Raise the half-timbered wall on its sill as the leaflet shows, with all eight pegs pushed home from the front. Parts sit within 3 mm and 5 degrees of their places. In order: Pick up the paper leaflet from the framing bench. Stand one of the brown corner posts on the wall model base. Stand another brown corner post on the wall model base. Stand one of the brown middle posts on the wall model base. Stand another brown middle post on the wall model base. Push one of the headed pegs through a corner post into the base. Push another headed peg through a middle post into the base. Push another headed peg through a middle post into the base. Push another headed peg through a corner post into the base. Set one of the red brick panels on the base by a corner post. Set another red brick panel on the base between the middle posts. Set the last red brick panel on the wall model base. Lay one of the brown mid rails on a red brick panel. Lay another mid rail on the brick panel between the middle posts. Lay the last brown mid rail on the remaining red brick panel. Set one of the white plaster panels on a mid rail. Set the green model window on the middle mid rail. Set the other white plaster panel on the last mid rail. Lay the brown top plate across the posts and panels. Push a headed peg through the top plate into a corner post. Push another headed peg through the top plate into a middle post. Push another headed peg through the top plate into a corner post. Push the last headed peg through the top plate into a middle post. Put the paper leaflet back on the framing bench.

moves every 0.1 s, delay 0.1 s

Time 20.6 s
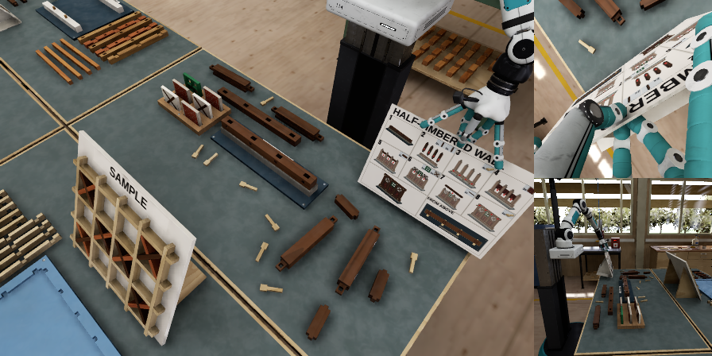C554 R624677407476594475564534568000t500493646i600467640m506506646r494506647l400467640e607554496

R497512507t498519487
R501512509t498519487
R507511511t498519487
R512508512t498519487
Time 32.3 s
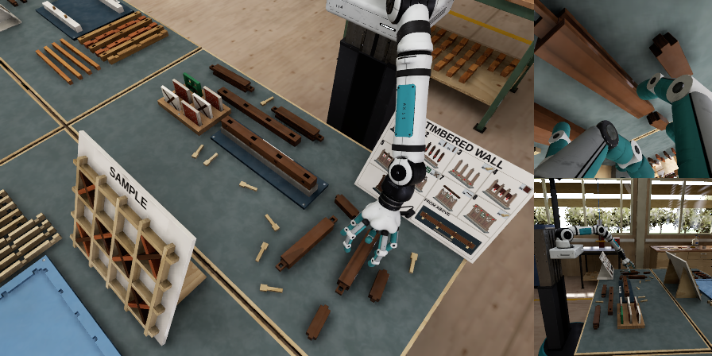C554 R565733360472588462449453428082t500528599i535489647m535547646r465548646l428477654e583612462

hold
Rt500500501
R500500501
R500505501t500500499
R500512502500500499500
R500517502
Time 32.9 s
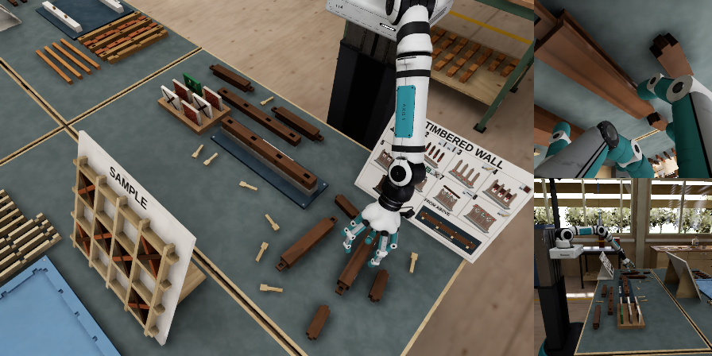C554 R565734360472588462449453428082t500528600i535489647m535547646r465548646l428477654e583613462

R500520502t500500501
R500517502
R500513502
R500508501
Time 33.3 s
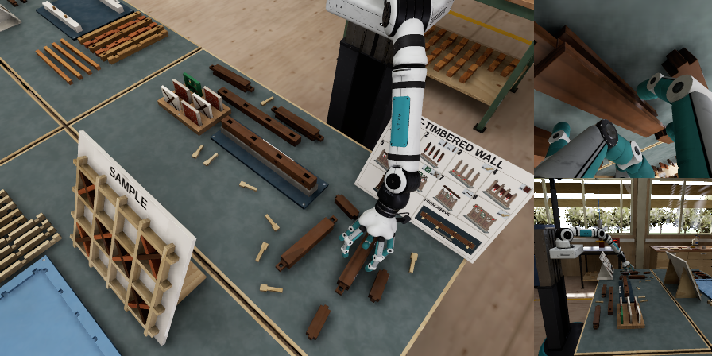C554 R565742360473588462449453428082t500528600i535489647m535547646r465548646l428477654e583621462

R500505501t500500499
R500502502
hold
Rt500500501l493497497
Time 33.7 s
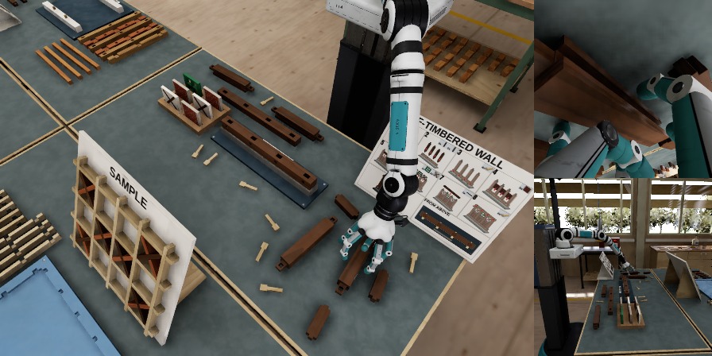C554 R565745360473588462449453428082t500528599i535489647m535547646r465548646l428477654e583624462

hold
Ri492503501m493491500r507490500
Ri493502501m495494503r505494503l493497497
Rt500500499i493502501m496494503r504494503l510503503
Ri493502501m496494503r504494503l518506504
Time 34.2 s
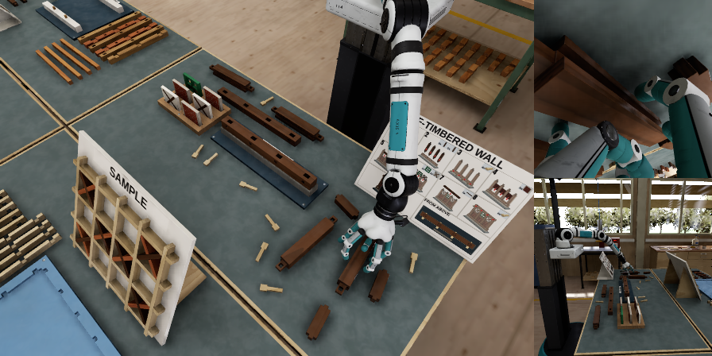C554 R565745360473588462449453428073t500528600i530490648m531542647r469542647l427477653e583624462

Ri493503501m496494502r504494502l518505504
Ri492503500m496494502r505494502l519504502
Rt500500501i490504498m495494502r505494502l520503501
Ri488504496m495494502r505494502l520501500
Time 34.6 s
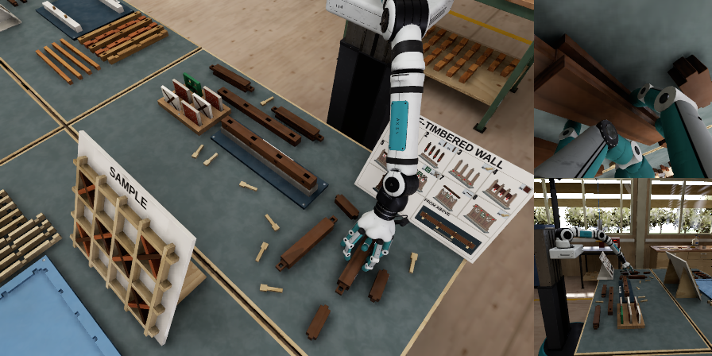C554 R565745360472588462449453428064t500528599i523493649m527537651r473537651l443483657e583624462

Ri488504495m495494502r504494502l520500499
R500500501499499499500i487504494m496494501r505494501l520500498
Ri486505493m494492500r507496501l519502497
Ri486505493m493491499r509497501l518504496
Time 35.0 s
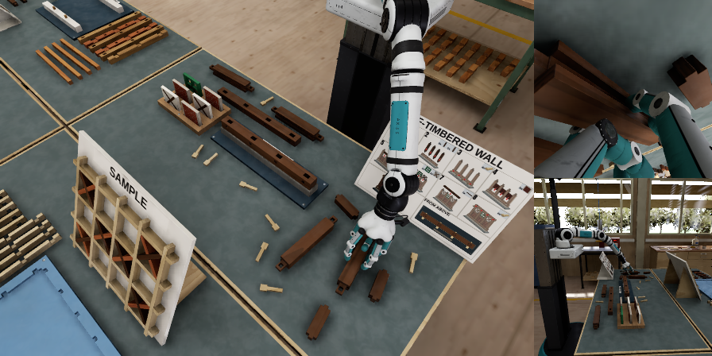C554 R565745360472588462449453428057t500528600i515494647m522530653r472534654l464486657e583624462

Ri487507492m492491498r511496500l517507495
R500496502m490491497l517508495
R500483502i487505492m491495498l517509495
R499468503501498501500
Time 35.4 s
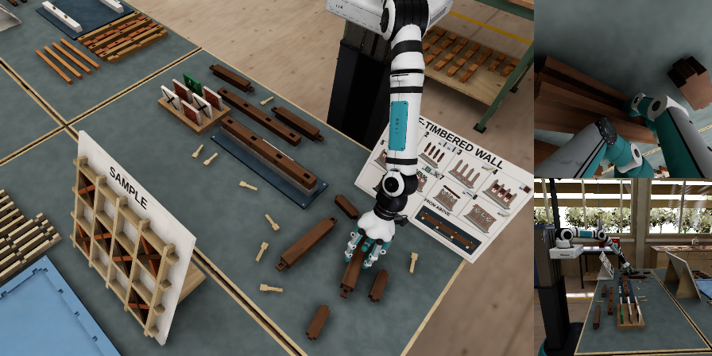C554 R565745360473588462449453428053t500528600i513497646m521524653r474535656l469490656e583623462

R495462510506489510500
R491465520511478519500
R488469526515473523500
R484472530517473524500
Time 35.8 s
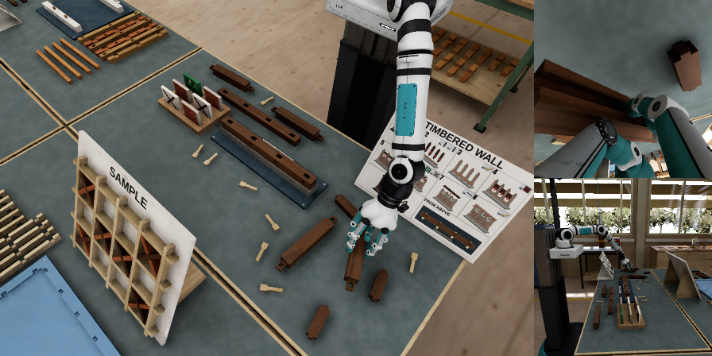C554 R563731364467587464470454417053t500528600i513497646m520523653r474536656l469492656e583608463

R483475532518473524500
R483476533518473524500
R482477533518473524500
R482478533518472524500
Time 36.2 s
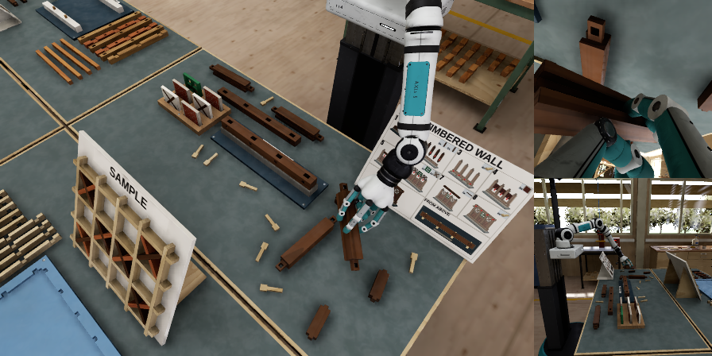C554 R555720377451581469521476405053t500528600i513497646m521523654r474536656l469493656e585594466

R482478532518472523500
R483477532518472523500
R483477532518472523500
R483476532518473523500
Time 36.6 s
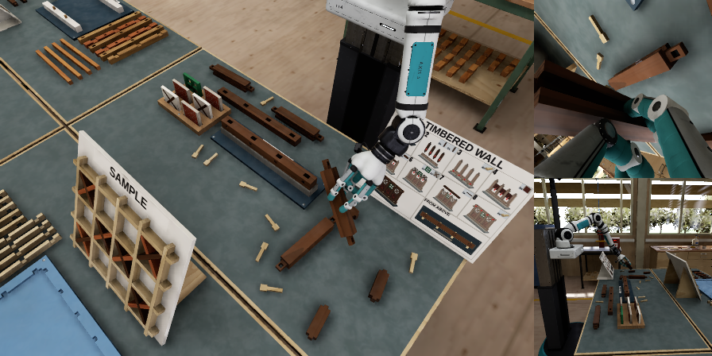C554 R547711391438571465561515422053t500528600i513497646m521523654r474536656l469493656e585582471

R483475532518473523500
R483474533519473524500
R482473534518473524500
R482473535518474524500
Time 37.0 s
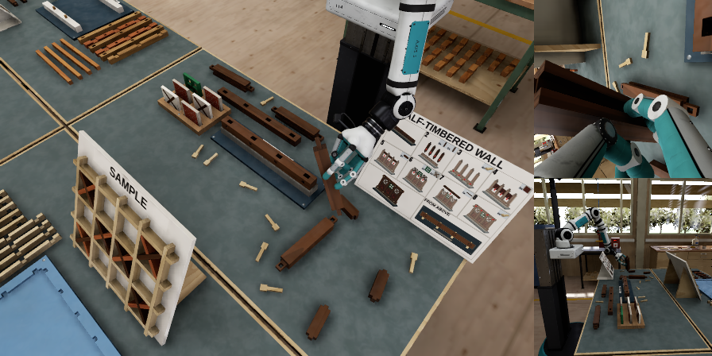C554 R540700404432559456574556463053t500528600i513497646m521524654r474536656l469493656e582571477

R484476534518474524500
R485481532517474524500
R487490529517474522500
R490500523516475519500
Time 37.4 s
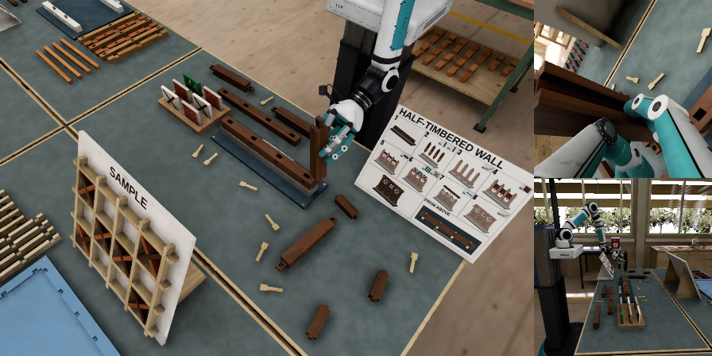C554 R532690418434549443553584510054t500528600i513498646m521524654r474536656l469493656e577562484

R495511514510485511500
R499517505503495504500
R501516501
R500510501
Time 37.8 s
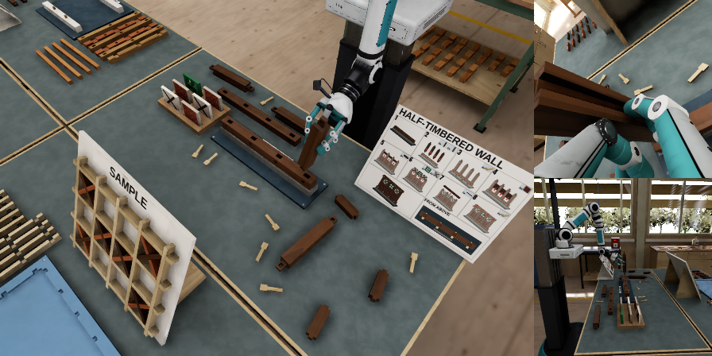C554 R530694424440547436532588534054t500528600i513498646m521524654r474536656l469493656e571564483

R500504502
hold
hold
hold
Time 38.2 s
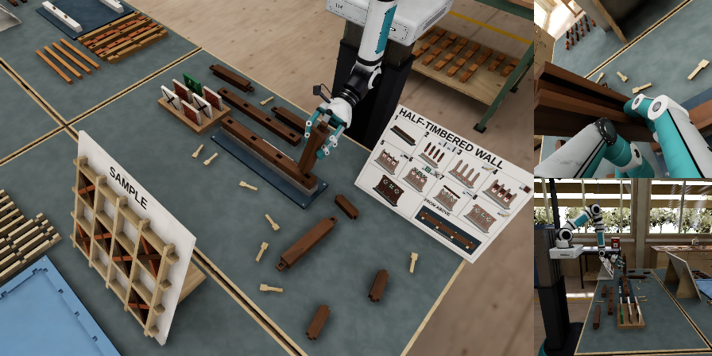C554 R530697424440547435532588534054t500528600i513498646m521524654r474536656l469494656e571567481

R497498503497499496500
R495497505494498491500
R494497506493497490500
R494497505494497491500
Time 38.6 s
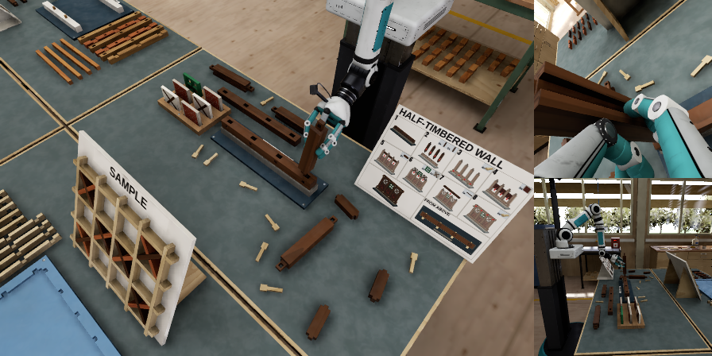C554 R529697425444548433538588531054t500528600i513498646m521524654r474537656l469494656e568566482

R497498503497498494500
hold
hold
hold
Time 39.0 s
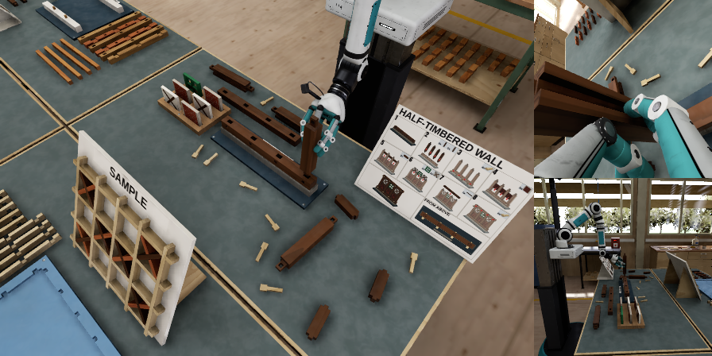C554 R528696425450549429544585527054t500528600i513498646m521524654r474537656l469494656e564565484

R499499502499500500500
R499500502
R499501501
R500501501
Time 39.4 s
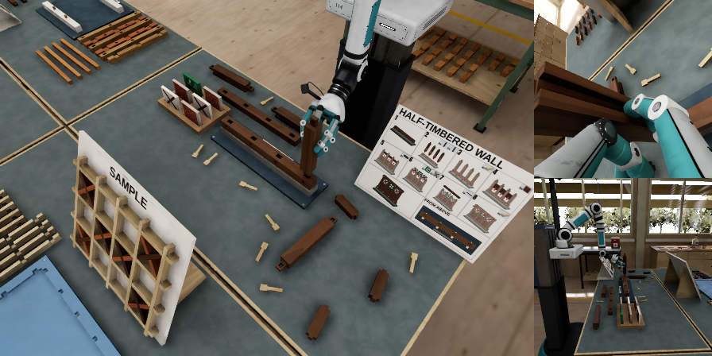C554 R528696425450548428544586527054t500528600i513498646m521524654r474537656l469494656e563565484

R500502502
R500503502
R500504502
R500504502
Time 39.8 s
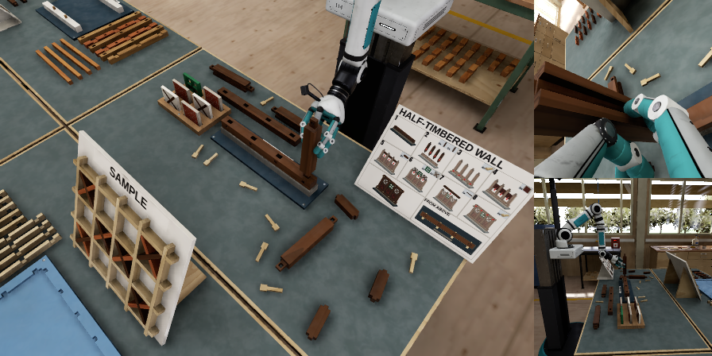C554 R528698425450548428544586527054t500528600i513498646m521524654r474537656l469494656e563567483

R500504501
R500504501
R500504502
R500504502
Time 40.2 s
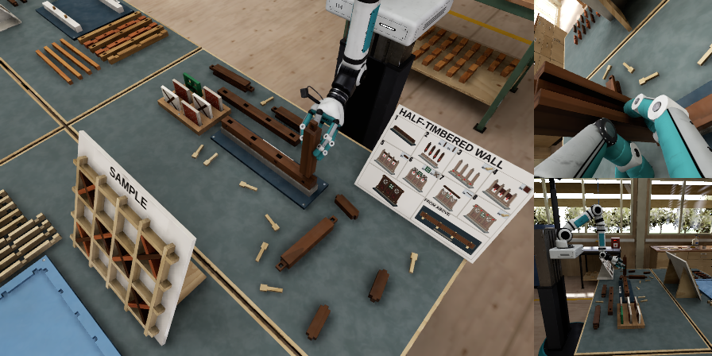C554 R528700425450548428544586527054t500528600i513498646m521524654r474536656l469494656e563569482

R500504501
R500504501
R500505502
R500504502
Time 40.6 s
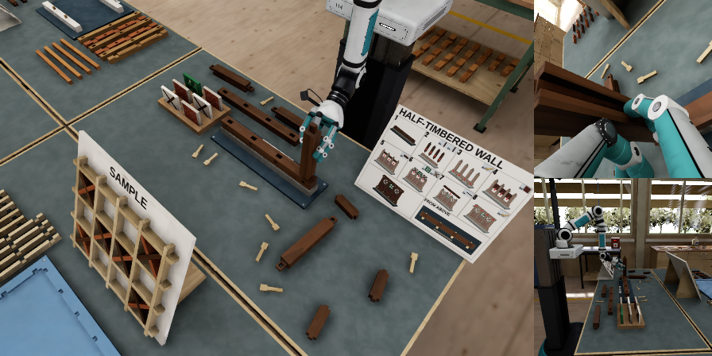C554 R528703425450548428544586527054t500528600i513498646m521524654r474536656l469494656e562571480

R500504502
R500504502
R500504501
R500502501
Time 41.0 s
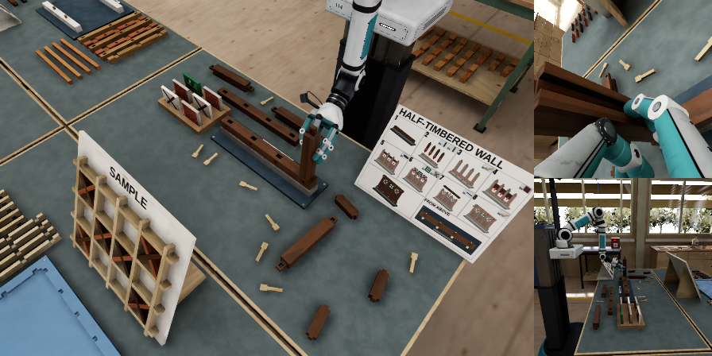C554 R528705425450548428544586527054t500528600i513498646m521524654r474537656l469494656e562573479

R500499501
hold
hold
hold
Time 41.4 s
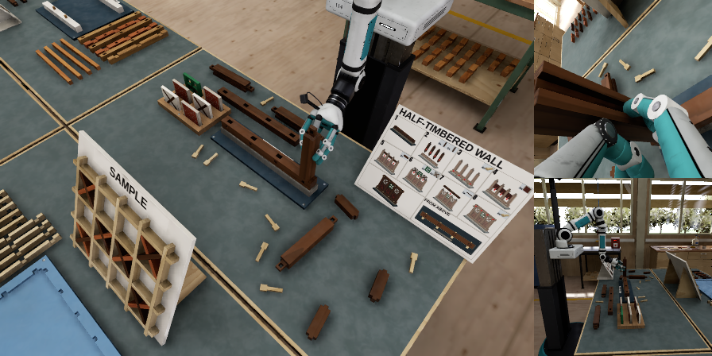C554 R528706425450548428544586527053t500528600i513497646m521523653r474536656l468493656e562574478

hold
hold
Ri494502496m500502500r500501500l507502498
Ri507498500m510513502r489516500l485495501
Ri507497500m502508499r492511499l493495500
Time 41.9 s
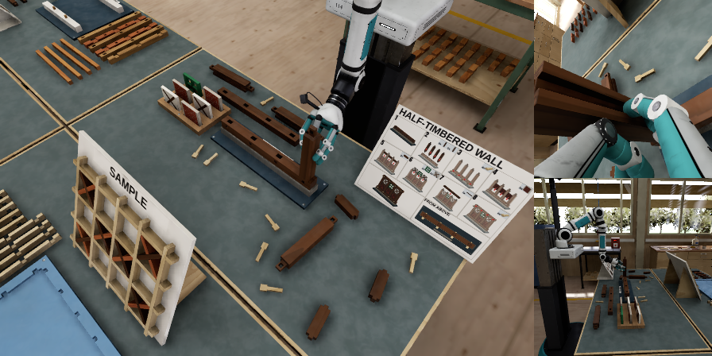C554 R528705425450548428544586527055t500528600i513497646m521524654r473537656l468493656e562574478

R500499502i507495500m501508499r495506498l494493500
Ri507496500m502508499r495506498l494495499
Ri507497499m504506499r495506498l493497499
Ri508498500m505506498r496506497l493498499
